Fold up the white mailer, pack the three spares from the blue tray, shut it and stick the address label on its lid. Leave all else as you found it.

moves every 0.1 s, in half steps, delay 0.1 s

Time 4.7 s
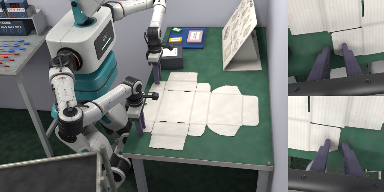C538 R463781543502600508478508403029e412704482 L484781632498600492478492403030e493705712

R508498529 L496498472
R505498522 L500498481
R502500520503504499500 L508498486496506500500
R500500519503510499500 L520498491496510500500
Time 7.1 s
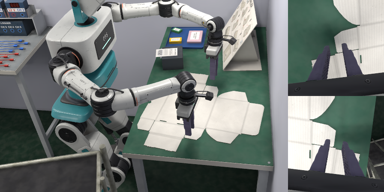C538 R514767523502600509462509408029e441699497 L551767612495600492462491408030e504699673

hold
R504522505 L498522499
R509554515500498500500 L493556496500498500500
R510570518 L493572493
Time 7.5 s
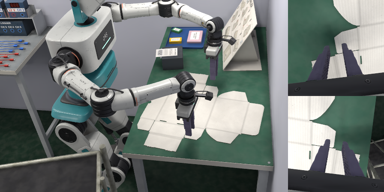C538 R515769523503600508462509408029e441699497 L551769612497600492462492408030e504700673

R506562513 L495564492
R502540504 L496538495
L498516499
hold
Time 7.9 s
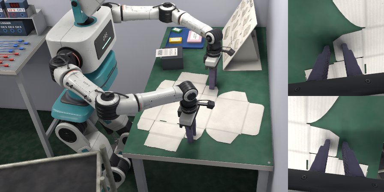C538 R516781526503600508463508408029e443705499 L550781611497600492462492408030e503706672

hold
R503506507 L497506493
R506502513 L494502487
R507502519 L493502481497498501500
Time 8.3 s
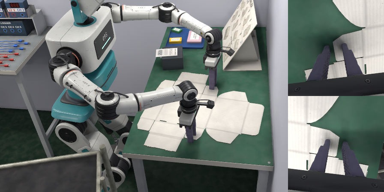C538 R516781526503600507463508408030e443705499 L550781611497600493462492408030e503706672

R507500519 L493500481
R505492515 L494492487
R504482509 L497482493
R504468512 L495470490
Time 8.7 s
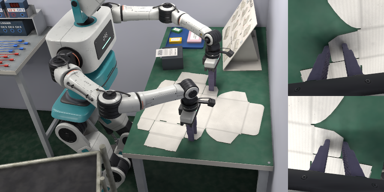C538 R517780528502600507463507408030e445705501 L549780608497600493463492407030e503706671

R507460516 L493460484
R510452525507498497500 L490452475493502503500
R512450533510498495500 L486450465491502504500
R518452544510500495500 L482454456490502505500
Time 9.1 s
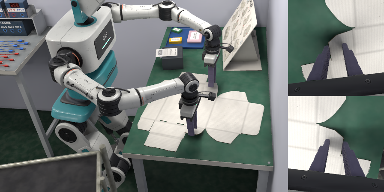C538 R518773530503600508463508408031e445702501 L549773607497600492464491407031e503702670

R521460553512500496500 L479460447488502504500
R524472560515500495500 L476474440487500506500
R527486564515500495500 L473486436486500508500
R525502562515500495500 L473502436486500508500
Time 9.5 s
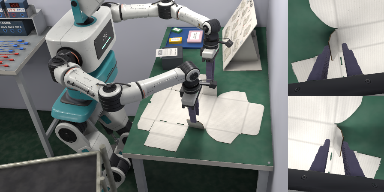C538 R522763540506599515463517409030e448699503 L545763597494599485464484408030e503699667

R525516562513500494500 L475516438485500505500
R522532556513500494500 L476532443487500506500
R518542547515500495500 L481544455487500506500
R513544529513500494500 L489546472488500504500
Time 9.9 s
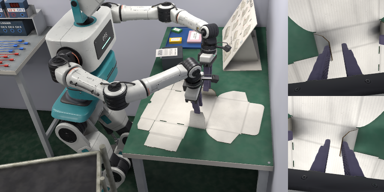C538 R527765553510596525464527411029e451702507 L539765584490596475464473411029e503702662

R506540513510500495500 L496538488491500504500
R502538501 L499538497493500503500
R499528494500500500500 L502530504499500502500
R491478480491500504500 L507478523509500496500
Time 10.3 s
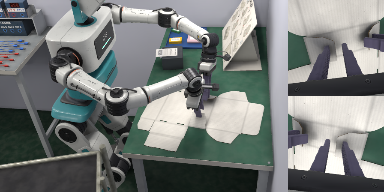C538 R529774557513594532465534413029e451708507 L538774580487594468465466413029e502708662

R478428460485500505509 L513426543516500493508
R459420437488500504500 L514420572510500495500
R441448421493500503514 L510448598506500499514
R426480419495500504500 L501480612506500499500
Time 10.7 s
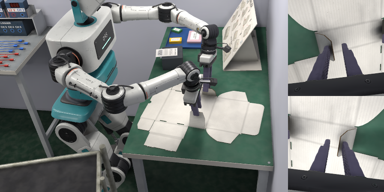C538 R525765551511596525464527411029e448702503 L540765586490596475464473411030e503702667

R414502426492500505513 L489504613509500496511
R407522433490500505500 L480524612512500496500
R404534438487500506505 L474534611514502497504e481498587
R405538441486498508500 L470536609514502497500
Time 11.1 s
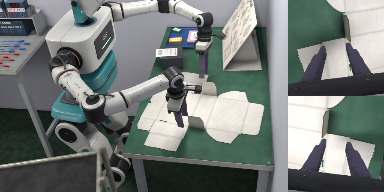C538 R509762534509598520464522409048e431701490 L539762611493598480464479409048e502701689

R407538445489498507500 L471536604514500497500
R426546456491500506500 L477546582511500497500
R450552471492500505500 L482552555507500500500
R476554490 L491554525504500500500
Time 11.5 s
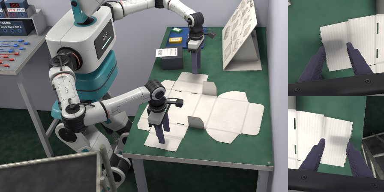C538 R488770521505599511463512408053e415703483 L533770634497599489463489408052e496702706

R493548500499500502503 L497548505503500499503
R501530503 L498528496
L498510499
hold
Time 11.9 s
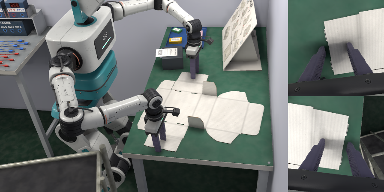C538 R484780520504600508463509407055e413705483 L531780638498600492463492408052e495705708

hold
hold
hold
R504506505 L496506495
R505502510 L494502491
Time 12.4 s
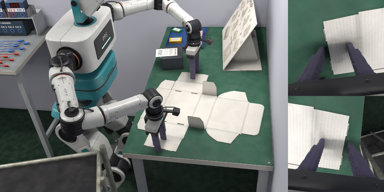C538 R484780520503600508463508407055e414705483 L531780638498600492463492408055e495705708

R507502516 L492502486
R507500519 L492500483
R507492516 L492492486
R505482508e503486499 L496480491
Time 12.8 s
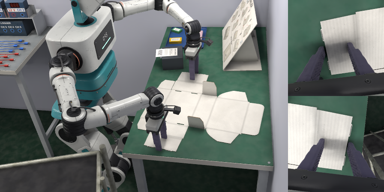C538 R484780522503600507463508407056e416706483 L530780636498600493463493408056e496705706

R505466510501500498497 L497466489e502484497
R508456514e504484500 L495458485496500502500e504478498
R510450525507498497500 L490450475493500503500
R512448533512498496500 L486448465491500504500
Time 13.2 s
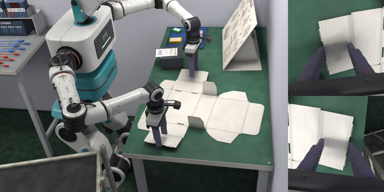C538 R485774523503600506463507407057e417702484 L530774635497600493463492407057e496702706

R519450542512500496500 L482450456488502504500
R515464540512500496500 L485464460488502504500
R505488510 L496490491490500505500
R491514476508500495500 L510514522
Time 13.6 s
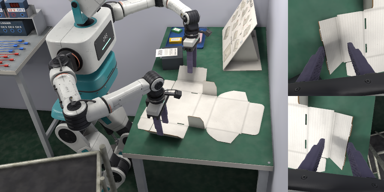C538 R487764529505599513463514408054e419700484 L527764629495599487463486408056e497699705

R485534460507500497500 L516534538
R484548462 L516548538497500501500
R491558476 L511558523
R498552492 L502552508
